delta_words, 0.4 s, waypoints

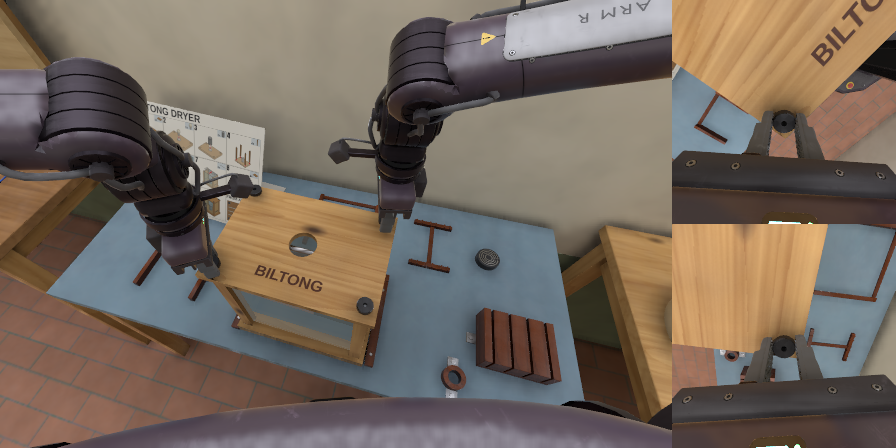R 89 434 325, 0 100 0, 6 0 100, 25. L -203 434 237, 0 100 0, 32 0 -95, 24. Base. Head -4 54. Camera 741, 0 81 59, 100 0 0

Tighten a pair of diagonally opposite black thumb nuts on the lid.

R down 2 tipnear 1 cw 51 close 25 L down 2 cw 51 close 24 B500500500
